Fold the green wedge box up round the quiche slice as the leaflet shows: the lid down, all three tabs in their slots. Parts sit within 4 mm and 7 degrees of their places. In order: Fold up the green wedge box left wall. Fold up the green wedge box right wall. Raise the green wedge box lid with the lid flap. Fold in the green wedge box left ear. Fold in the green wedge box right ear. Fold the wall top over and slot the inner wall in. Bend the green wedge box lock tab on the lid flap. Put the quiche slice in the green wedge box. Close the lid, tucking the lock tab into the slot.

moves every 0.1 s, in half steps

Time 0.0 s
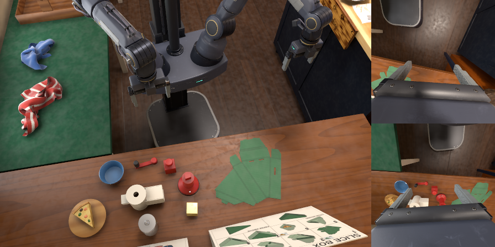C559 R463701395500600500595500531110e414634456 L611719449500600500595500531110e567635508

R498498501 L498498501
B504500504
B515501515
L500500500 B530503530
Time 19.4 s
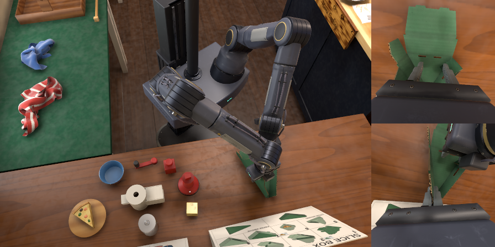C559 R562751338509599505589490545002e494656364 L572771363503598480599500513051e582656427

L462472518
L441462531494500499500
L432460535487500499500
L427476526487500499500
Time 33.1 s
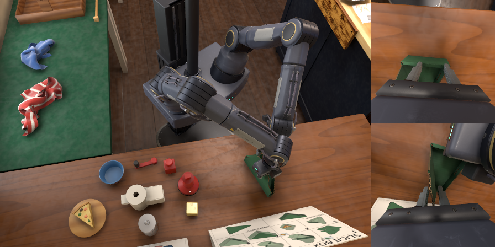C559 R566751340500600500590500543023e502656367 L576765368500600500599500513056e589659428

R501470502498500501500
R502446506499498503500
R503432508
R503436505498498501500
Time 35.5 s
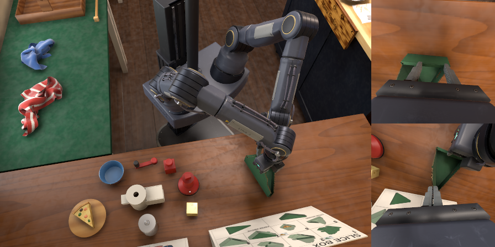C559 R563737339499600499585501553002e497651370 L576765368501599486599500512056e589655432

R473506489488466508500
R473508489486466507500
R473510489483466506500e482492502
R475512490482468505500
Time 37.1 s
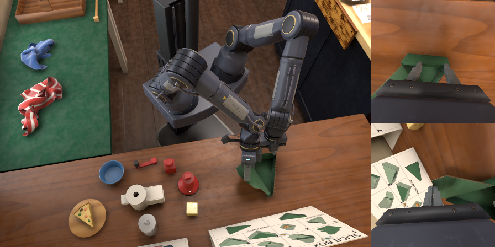C559 R549746334499580440521558578002e496643380 L576765368501599486599500511056e589654432

R507492503519514497500
R508490505519514497500
R508490505517514496500
R508492505517514496500
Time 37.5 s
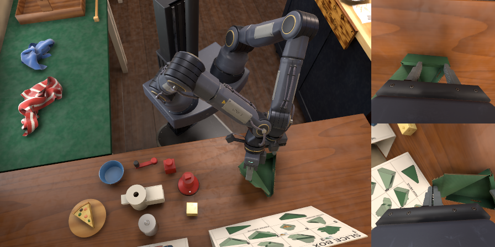C559 R551744334495587452531547583002e494644378 L576765368501599486599500511056e589654432

R510490505516516495500
R510490505516516495500
R513488506518520495500
R516488506521522496514
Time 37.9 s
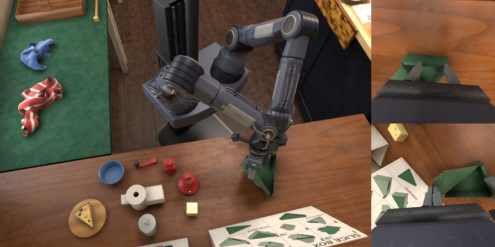C559 R553742335493593464543535583002e494646376 L576765368501599486599500511056e589654432

R510492505514516496500
R505496504
hold
R501500502500500500500
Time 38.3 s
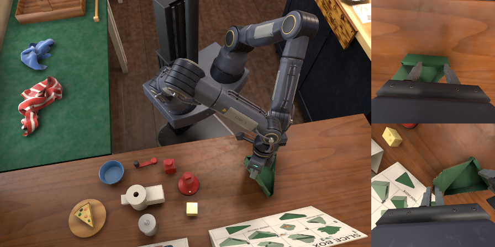C559 R554741336492595471549529582015e495647374 L576765368501599486599500511056e589654432

hold
hold
R499494503
R501488504500502500494
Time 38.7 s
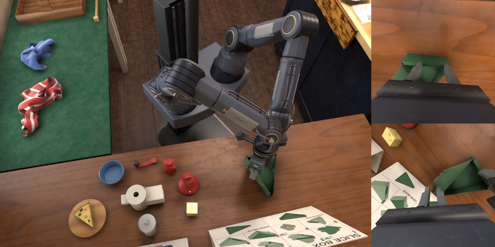C559 R555741336492595471549529582016e495647374 L576765368501599486599500511056e589654432

R502478506507508493500
R502474506515516486500
R499480503520520482500
R498490501521522484500
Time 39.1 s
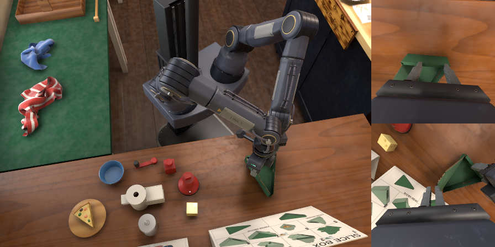C559 R555737337498598480559517579009e490646374 L576765368501599486599500511056e589654432

R499494498522522483500
R499494498521522481500
R500494500521522481500
R500496500521524481500
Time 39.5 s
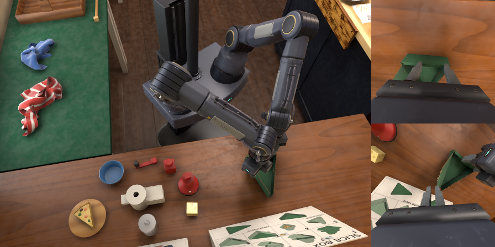C559 R554735336509600495573497569009e485647371 L576765368501599486599500511056e589654432

R501496497521524481500
R501494497523522480500
R501494497523522480500
R502496499521522481500
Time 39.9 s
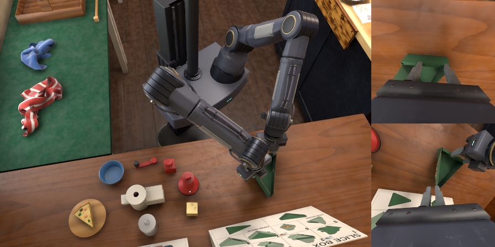C559 R555735335523597509581476553009e480648369 L576765368501599486599500511056e589654432

R503502498520522482500
R504506499519520485500
R506506501512512490500
R504504502
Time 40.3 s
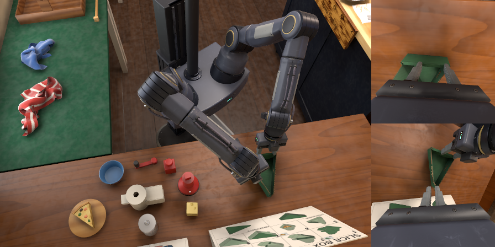C559 R555736335535592517584461538009e476650366 L576765368501599486599500511056e589654432

hold
hold
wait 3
R502498503
hold
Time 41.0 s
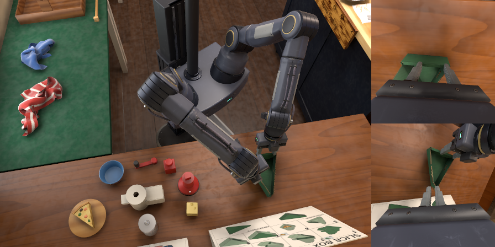C559 R556736335535592517584461538009e476650366 L576765368501599486599500511056e589654432

hold
hold
R501508502
R502516503
R503520505
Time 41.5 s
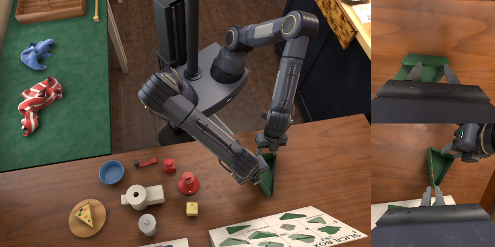C559 R556738335535592517584461538010e477651365 L576765368501599486599500511056e589654432

R506518506
R508518505
R509520503497500499500
R509522506
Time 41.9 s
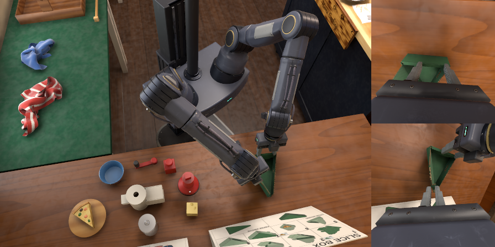C559 R557741336536592516583461539010e478652364 L576765368502599486599500511056e589654432

R508522509498500501490 L503514505
R506512506 L504500507
R502504503 L509486511502502499500
R499500503500500500500 L532472524500502500500
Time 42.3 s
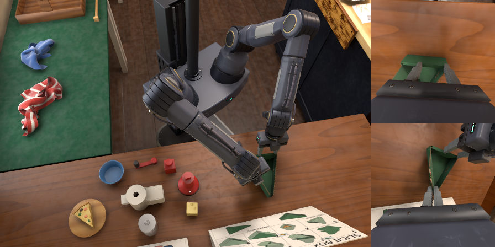C559 R558744336535592516584461539003e479653364 L578764369502599486599500510057e589654433

L556466538
L581480547
L588502550e549502547
L595510550e551508545
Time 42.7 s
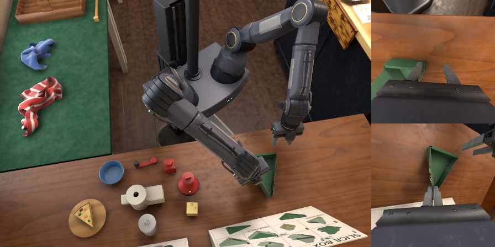C559 R558744336535592516584461538003e479653364 L595761378501599486599500510057e597651444

L587508546e542508539
L556504531
L519502511
hold
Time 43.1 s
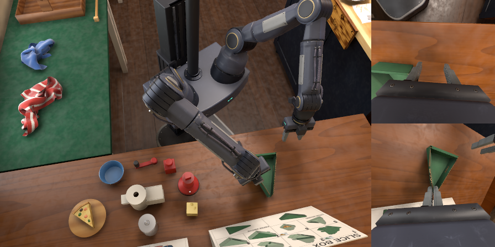C559 R558744336535592516584461539003e479653364 L605762383501599486599500510057e603652450

hold
hold
R499500503500500500523
hold
hold
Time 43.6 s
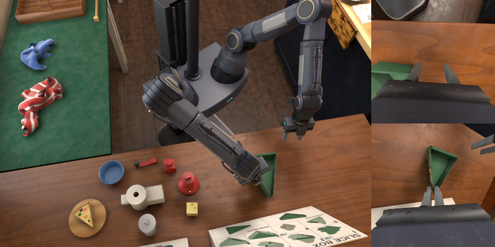C559 R558744336535592517584461539014e479653364 L605762383501599486599500510057e603652450

hold
hold
hold
R498494501
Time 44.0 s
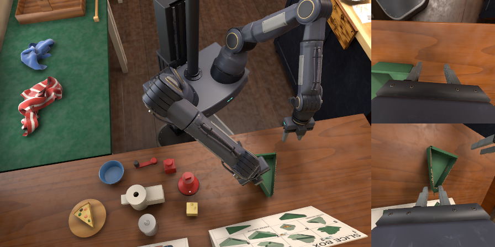C559 R558744336535592517584461539026e479653364 L605762383501599486599500510057e603652450

R493480497
R487464494501502497500
R482458495 L499498503
R480460494502500499540
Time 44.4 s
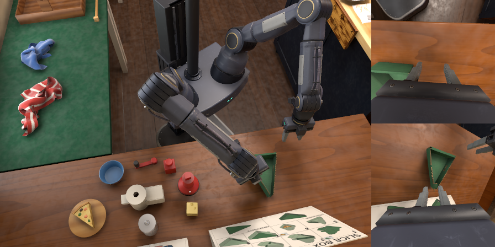C559 R556737335537592517583460538026e476650366 L605762383501599486599500510057e603652450

R468464495501498502540e475490509
R451470494498498504540e467488515
R421480492496496505540
R398492490496496505540
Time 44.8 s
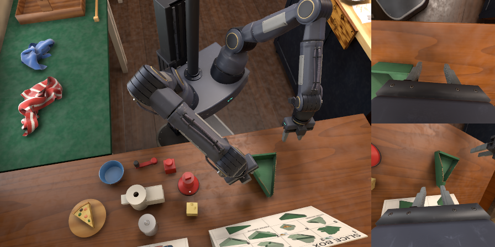C559 R543732333534593516584463540044e469647370 L605762383501599486599500510057e603652450

R388498489497496507540
R385500489495494508537
R387500488495494508500
R387500488495494508500
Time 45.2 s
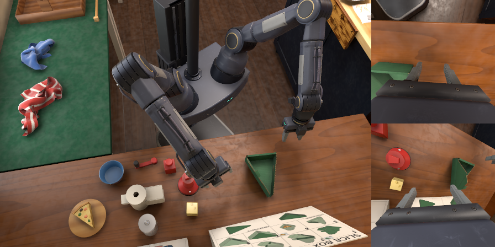C559 R518732331529595514584468544088e459643378 L605762383501599486599500510057e603652450

R388500489495496508500
R385502489495496508500
R388502489495494508500
R387504488495494508500
